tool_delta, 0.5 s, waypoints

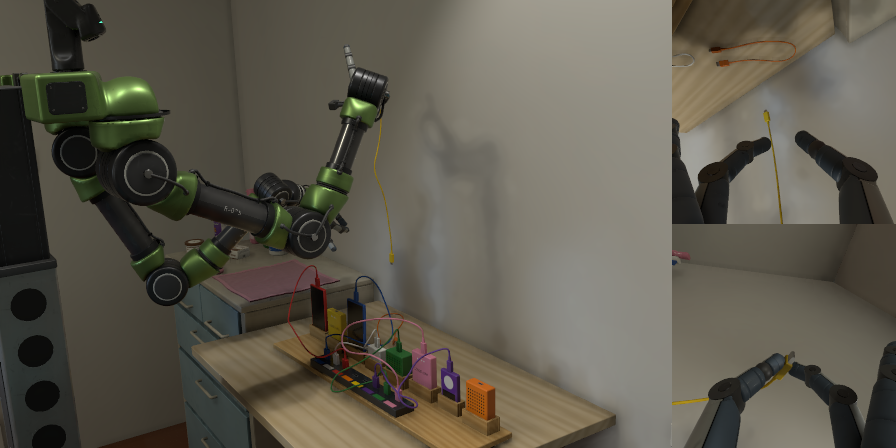R 49 75 1823, -11 -28 95, -12 -95 -29, 47, tips 0 -8 146, 12 102 130, -12 11 146. L -8 446 1893, 73 66 18, 7 -33 94, 66, tips 0 21 145, 12 -103 128, -12 -21 146. Base. Camera 748, -1 23 97, 100 5 0

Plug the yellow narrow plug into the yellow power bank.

R520488550499505502485t500505498i500501498m500492497 L500500500500500500500t500500500i500500500m500500500 B494482477
